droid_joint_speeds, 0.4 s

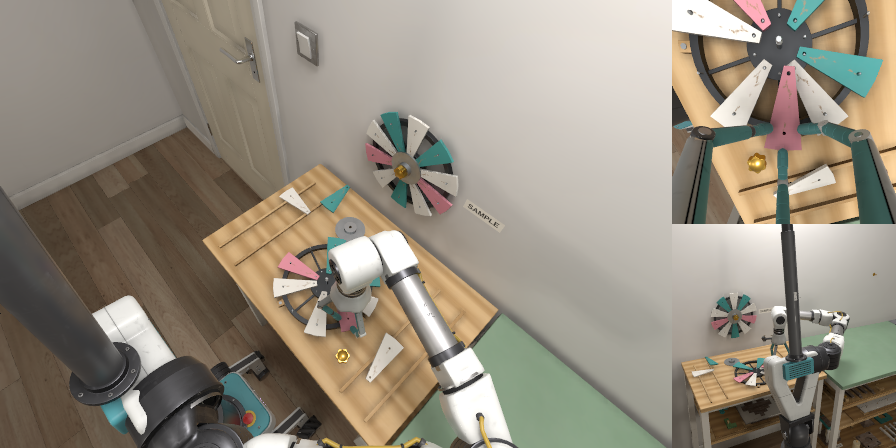R joints 106 51 -82 121 -84 98 -59, 442 -144 44, 0 -1 -100, 64 -77 1, 37, tips 0 -24 197, 21 16 198, -23 11 198. Torso joints 183. Camera 223 -313 867, 40 39 -83, 71 -71 1

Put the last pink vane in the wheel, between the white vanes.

[-0.01, 0.01, 0.01, 0.02, 0.00, -0.02, 0.02, 0.87, 0.000, 0.000, 0.000, 0.000, 0.000, 0.000, 0.000, 0.000, 0.000, 0.000]
